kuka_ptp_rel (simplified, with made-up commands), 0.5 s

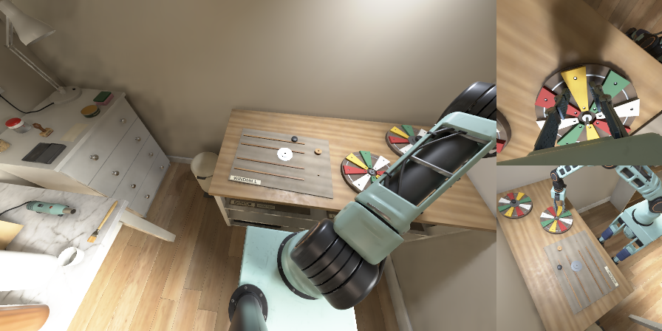R joints 41 59 -16 76 25 49 66, 423 -452 823, 6 5 -100, -73 68 -1, 47. Torso joints 385. Base. Camera -11 145 1507, 53 8 -84, 14 -99 0

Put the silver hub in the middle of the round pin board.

PTP_REL {A1 -0.78, A2 -2.51, A3 -0.64, A4 0.89, A5 -0.47, A6 1.65, A7 0.67}
GRIP(53.3)
